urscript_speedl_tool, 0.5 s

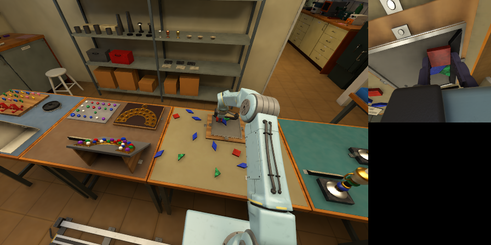R 235 663 686, 3 99 14, 17 -14 98, 38. Base. Camera 703, 0 71 71, 100 0 0

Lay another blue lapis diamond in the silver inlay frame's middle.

speedl(in_tool([0.000, 0.000, 0.002, 0.00, 0.00, 0.00]), a=5)
rq_move(66)
set_base([0.000, 0.000, 0.000])
